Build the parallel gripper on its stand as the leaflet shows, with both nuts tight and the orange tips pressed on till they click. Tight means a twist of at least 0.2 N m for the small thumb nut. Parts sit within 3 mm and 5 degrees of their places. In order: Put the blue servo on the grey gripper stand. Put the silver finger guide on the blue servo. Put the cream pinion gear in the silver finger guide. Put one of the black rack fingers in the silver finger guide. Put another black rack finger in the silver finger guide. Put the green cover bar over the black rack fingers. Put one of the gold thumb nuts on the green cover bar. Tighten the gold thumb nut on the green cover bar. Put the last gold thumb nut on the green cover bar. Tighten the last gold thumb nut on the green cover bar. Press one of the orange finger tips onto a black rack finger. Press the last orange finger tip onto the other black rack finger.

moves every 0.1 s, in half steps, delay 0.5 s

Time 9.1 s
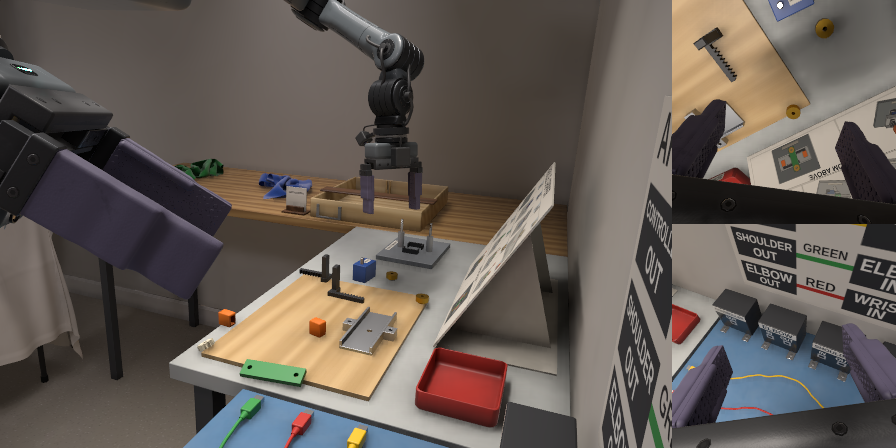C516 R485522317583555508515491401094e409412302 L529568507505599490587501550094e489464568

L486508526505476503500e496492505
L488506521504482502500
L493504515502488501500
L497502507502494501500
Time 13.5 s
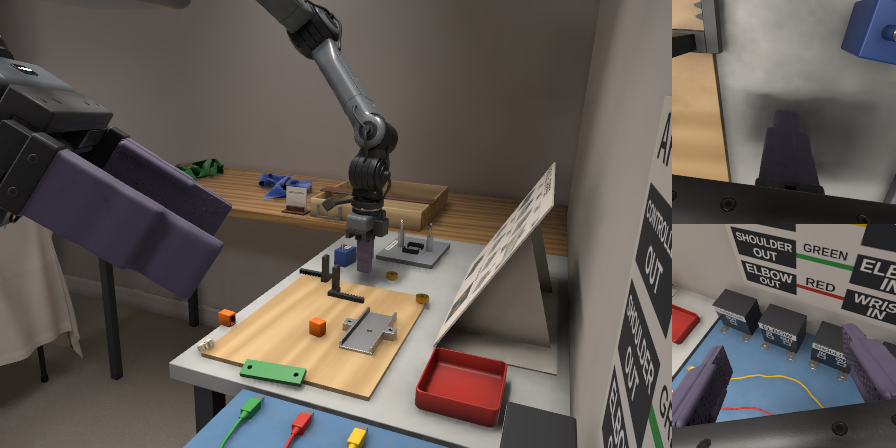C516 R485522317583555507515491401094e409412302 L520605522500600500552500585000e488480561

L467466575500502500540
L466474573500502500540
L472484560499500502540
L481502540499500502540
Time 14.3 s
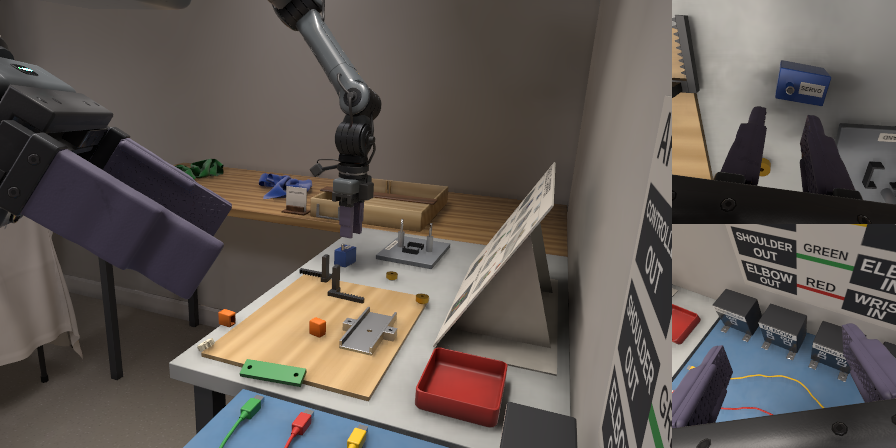C516 R485522317583555508515491401094e409412302 L511589542500600500553500585046e477462576

L500500500
L500504500
L500518500
L500536500
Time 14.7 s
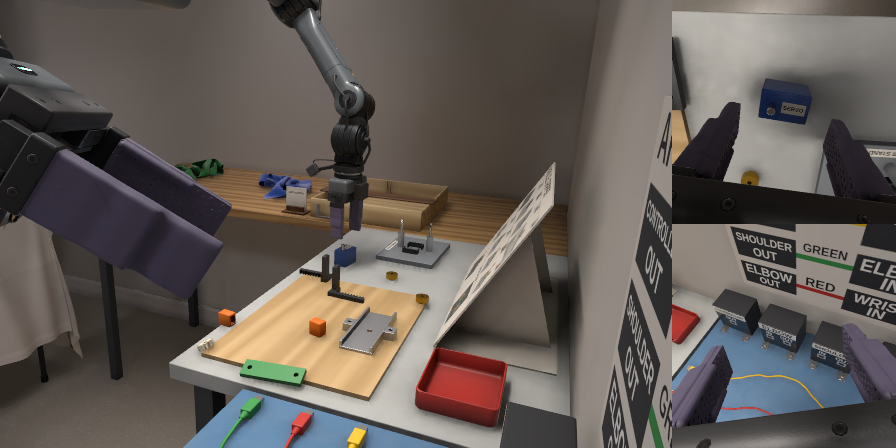C516 R485522317583555507515491401094e409412302 L510591545500600500553500585072e476462576

L499548497
L499552497
L500544500e515526483
L500530500
L502514501
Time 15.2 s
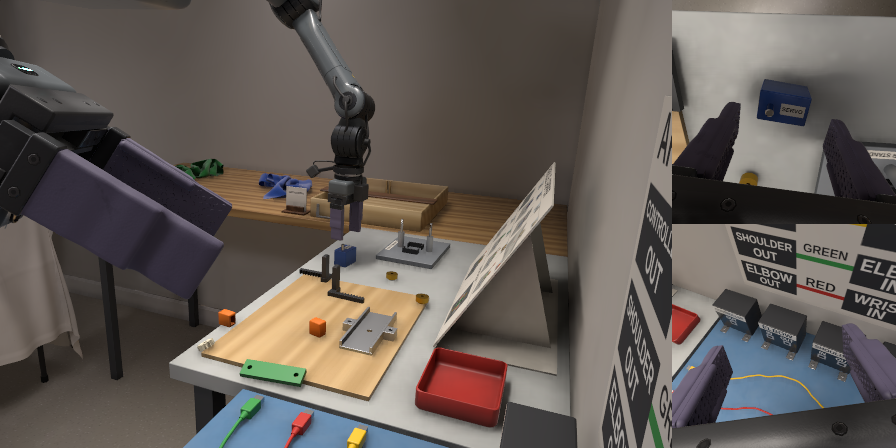C516 R485522317583555507515491401094e409412302 L510595545500600500553500585072e477465575

hold
hold
L500500500500498500460
L500500500500498500460
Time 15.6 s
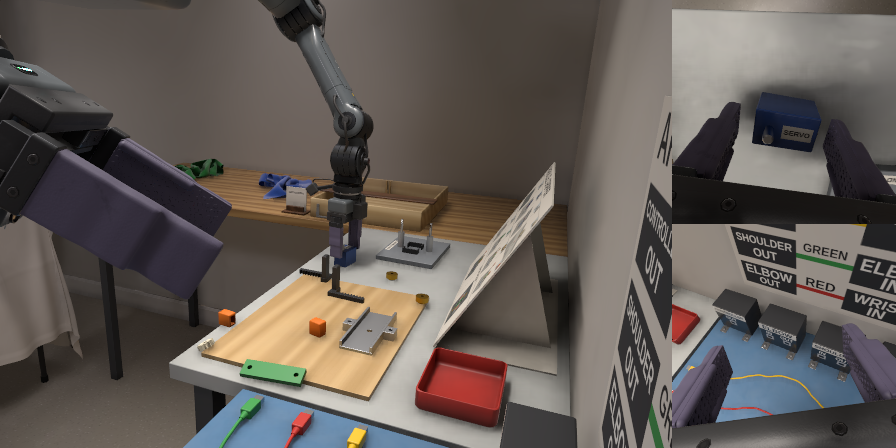C516 R485522317583555507515491401094e409412302 L510604544500600500553500585072e480471571

L500500500500500500460
hold
hold
L500500500500500500460
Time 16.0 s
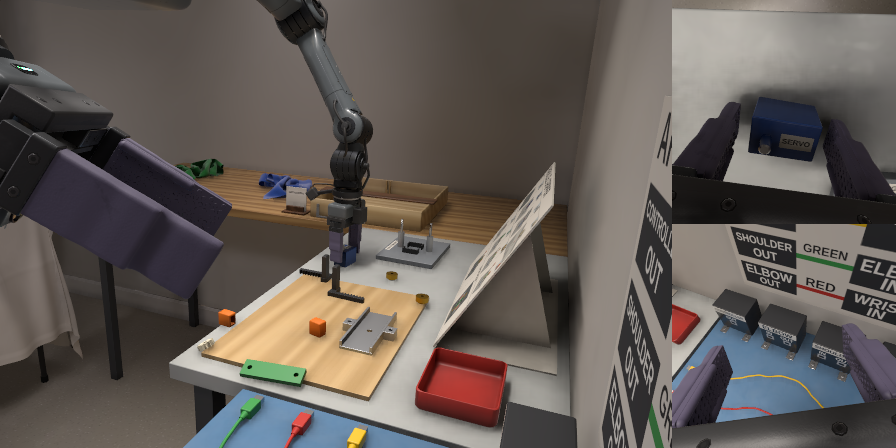C516 R485522317583555507515491401094e409412302 L510605545500600500552500585072e480472571

L500500500500500500460
L500500500500500500490
L500500500500500500490
L500500500500500500490
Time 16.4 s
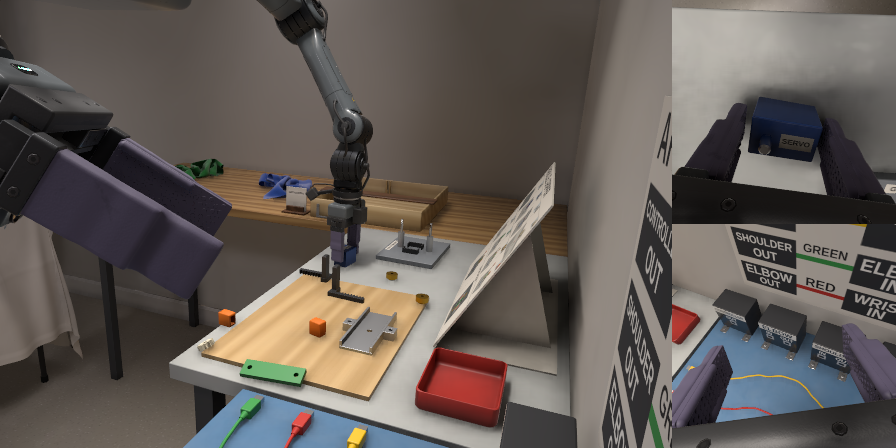C516 R485522317583555507515491401094e409412302 L510605545500600500552500585050e480472571

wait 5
L500482500
L500464500500502500500
L502446501500512500500
L503434499500524500500
L502428501500532500500
L497432501500536500500
L498438499500538500500
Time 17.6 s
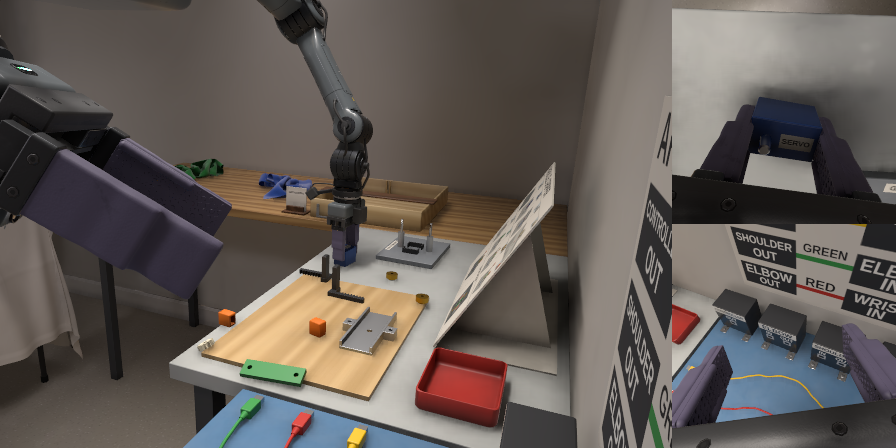C516 R485522317583555507515491401094e409412302 L510603544500600500553500585049e479469573

L501442498500538500500
L502446501500538500500
L502450501500536500500
L504452502500536500500
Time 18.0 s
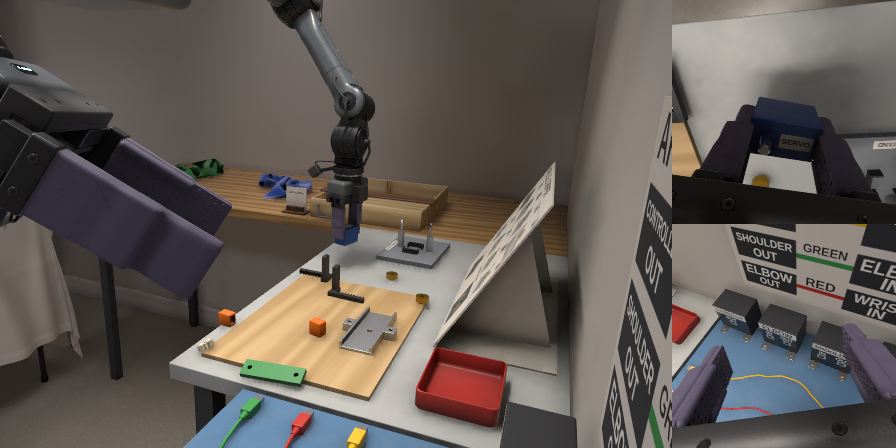C516 R485522317583555508515491401094e409412302 L510587545500600500571500571049e475459578

L507452503500538500500
L511454505500538500500
L514458504499536502500
L517462506499536502500
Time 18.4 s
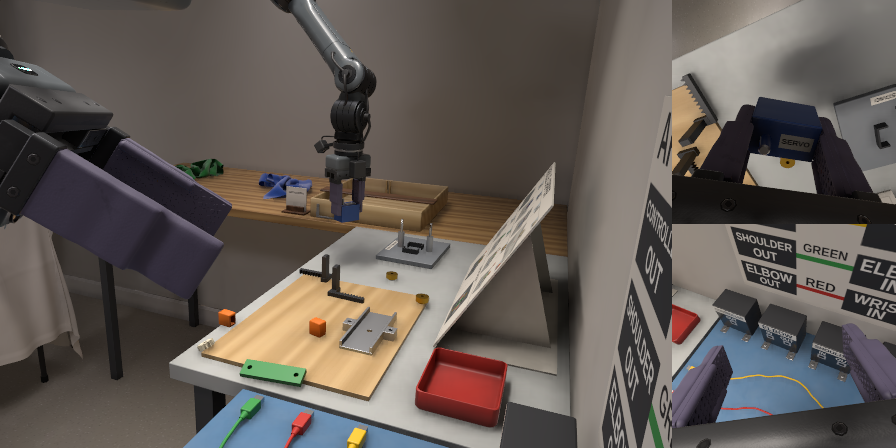C516 R485522317583555508515491401094e409412302 L510574544501600500588500548049e471451581

L523464508500538500500
L525468512500538500500
L530472512500536500500
L532478513500536500500
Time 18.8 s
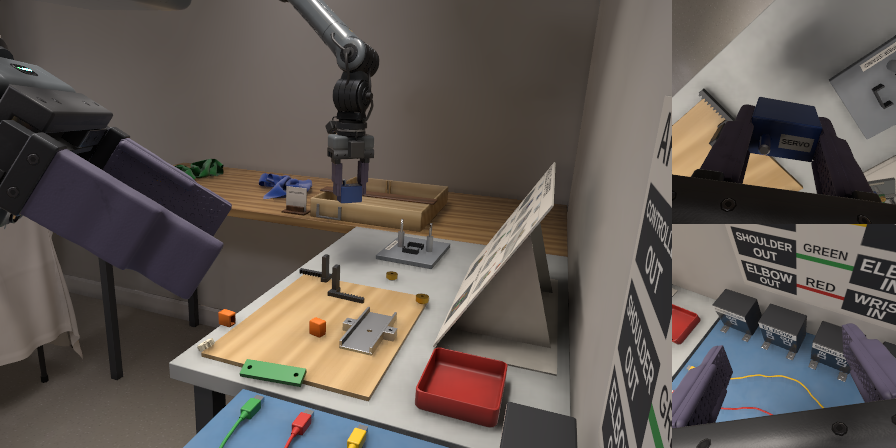C516 R485522317583555508515491401094e409412302 L512565545500600500597500524049e469447582

L536482512501538498500
L535486514501538498500
L537490515502536501500
L537494515502536501500
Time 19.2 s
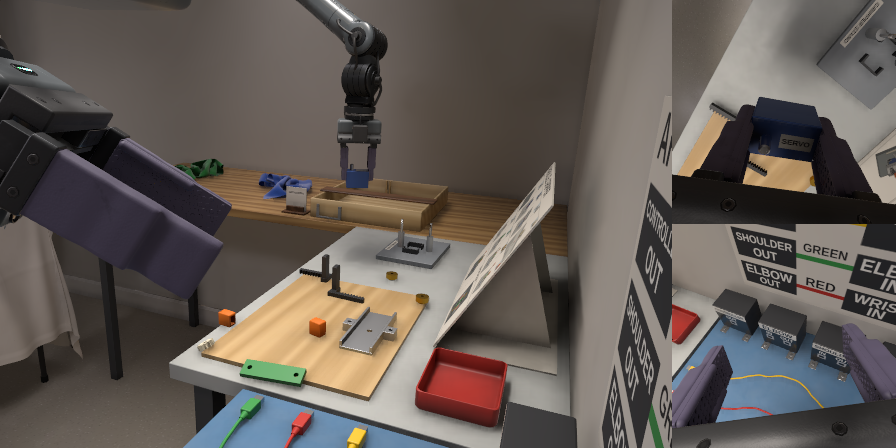C516 R485522317583555508515491401094e409412302 L517558547500600499600500495049e468445582

L538496513500538500500
L537500515500538500500
L537502515500536500500
L537504515500536500500
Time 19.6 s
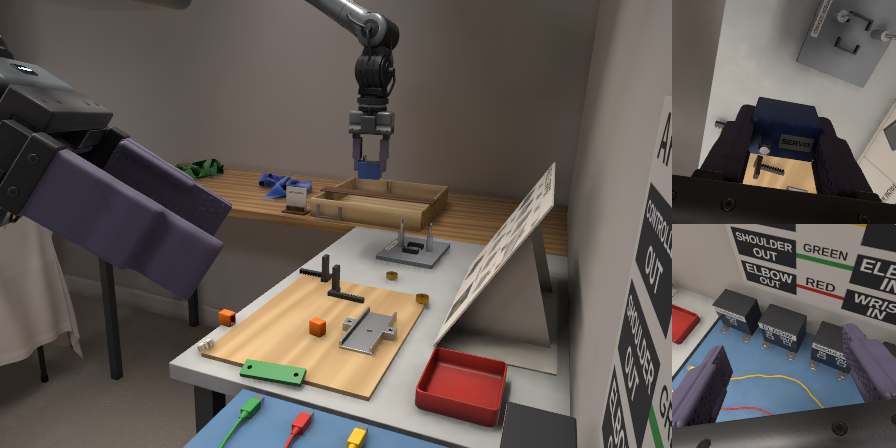C516 R485522317583555507515491401094e409412302 L525554551500600500593500464049e471446582

L539506516501538498500
L539508516501538498500
L537512515500536500500e529508485
L535516514500536500500e530510483
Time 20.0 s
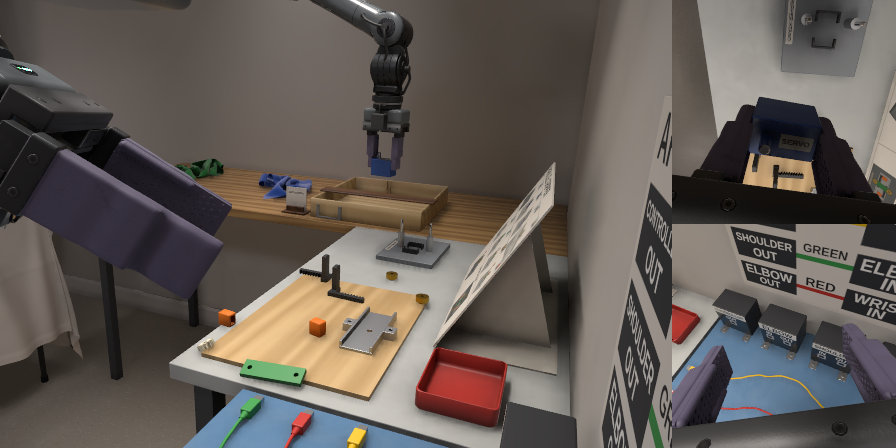C516 R485522317583555507515491401094e409412302 L533554553500600500581500442049e475449580

L535518514501538498500
L527528513500538500500
L528532511500538500500
L524534509501536498500
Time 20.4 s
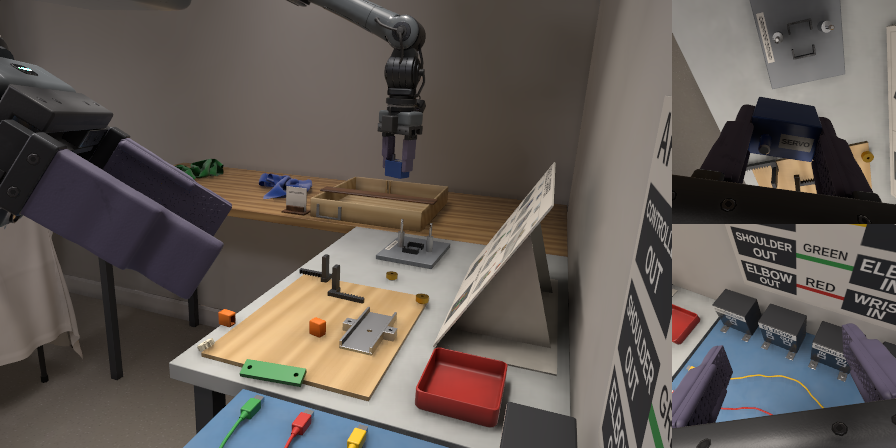C516 R485522317583555507515491401094e409412302 L542556557500600500559500419049e480452577

L519540507501536498500
L513544506500538500500
L512546503500538500500
L507550503500538500500
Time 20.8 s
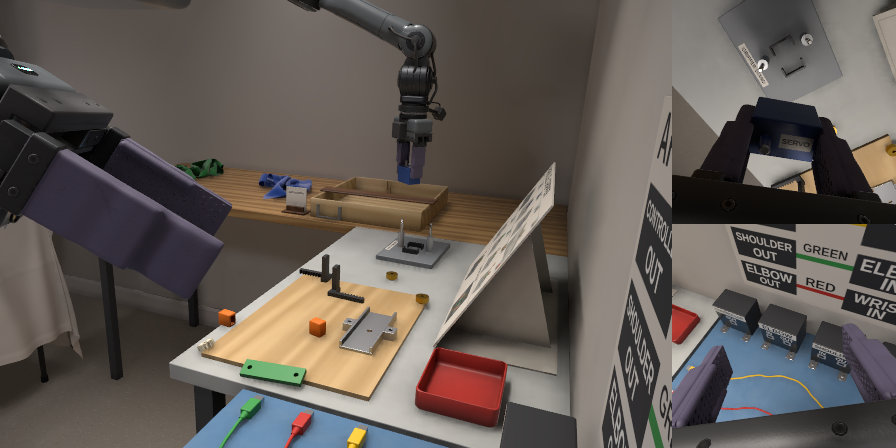C516 R485522317583555507515491401094e409412302 L548561560500600500536500407049e486456572

L504554502501536498500
L502558501501536498500
L502560501500538500500
L500564500500536500500
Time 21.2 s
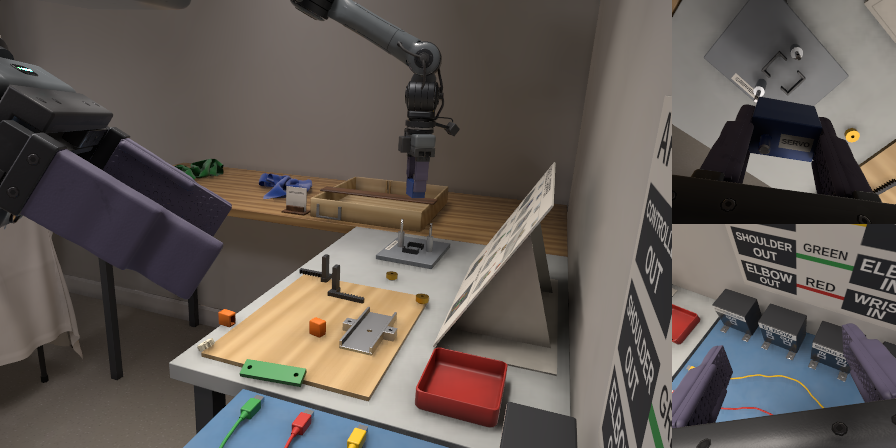C516 R485522317583555507515491401094e409412302 L552571561500600500505500400049e491461568

L500564500501532498500
L500554500501524498500
L500540500500516500500
L502520501
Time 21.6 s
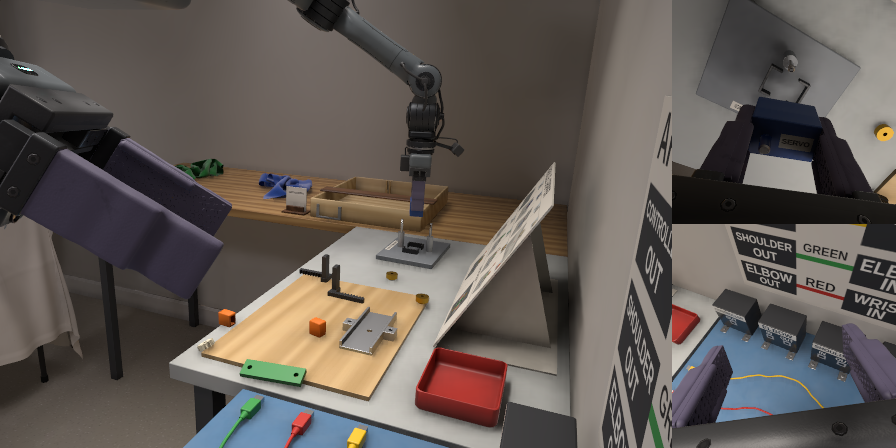C516 R485522317583555507515491401094e409412302 L553582562500600500479500402049e495468562

L500506500
hold
hold
L498504499507500503500
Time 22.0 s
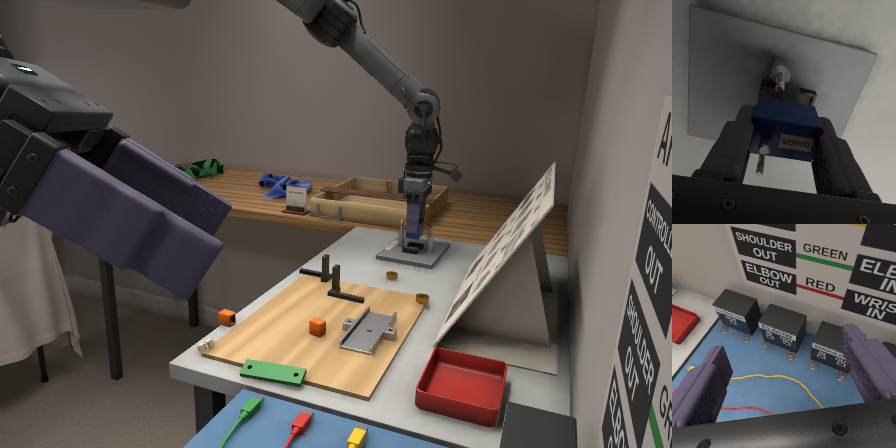C516 R485522317583555507515491401094e409412302 L553596562500600500458500409049e498475554

L498508499513502506500
L499508497512502508500
L499504502510500507500
L502502501
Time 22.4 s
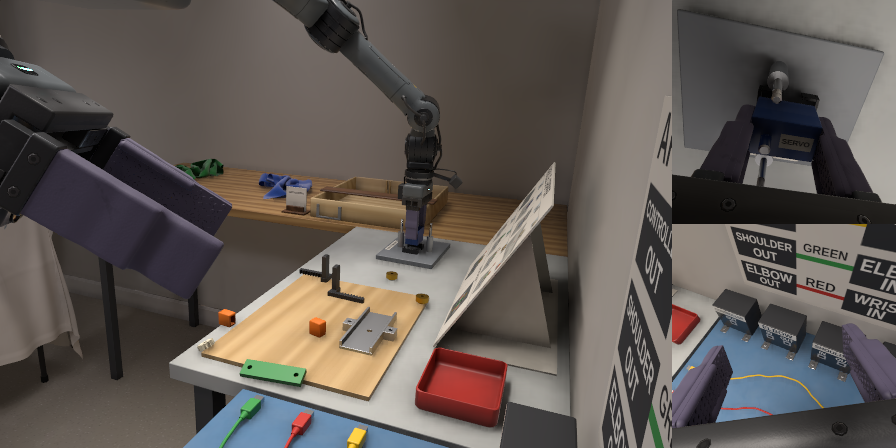C516 R485522317583555507515491401094e409412302 L553597562500600500457500410049e499476554

L500504500
L501504498
L501502494
L500502496496500498500
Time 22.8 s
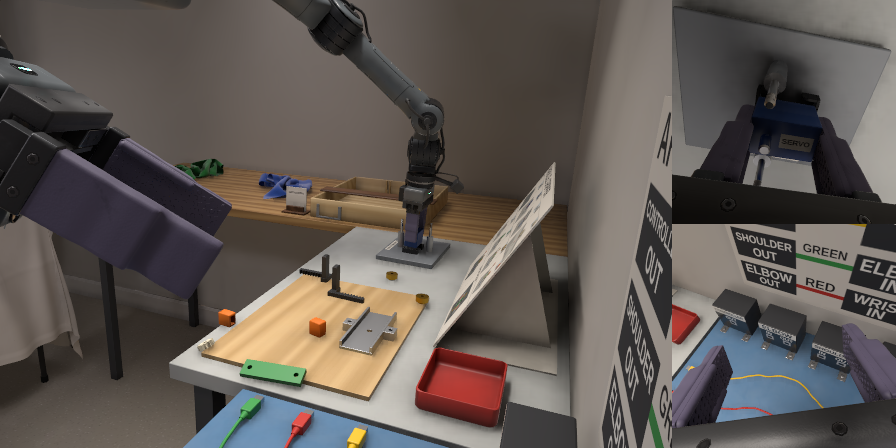C516 R485522317583555507515491401094e409412302 L552598562495600507456505410049e502478549

L500502500492500494500
L499504502488500492500
L499504502490500493500
L499504502493500497500
